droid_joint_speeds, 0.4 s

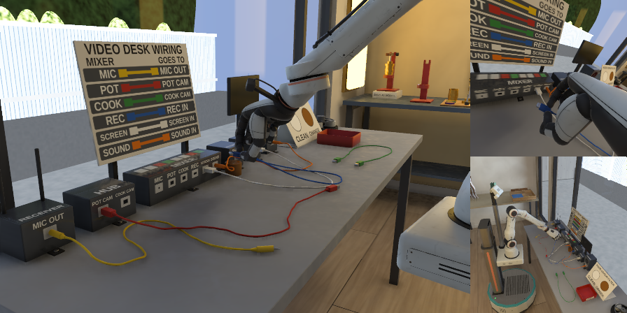R joints -22 4 129 -89 30 122, 616 138 103, 29 18 -94, 83 -53 15, 2, tips 24 49 154, 26 81 157, 9 64 89, -14 61 79, -31 60 72. Torso joints 394. Base. Camera -66 921 372, 65 -72 -25, -74 -67 0

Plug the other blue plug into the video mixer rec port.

[-0.15, 0.36, -0.41, 0.46, 0.58, -0.13, 1.00, 0.000, 0.000, 0.000, 0.000, 0.000, 0.000, 0.000, 0.000, 0.000, 0.000, 0.000, 0.000, 0.000, 0.000, 0.000, 0.000, 0.000, 0.000, 0.000]
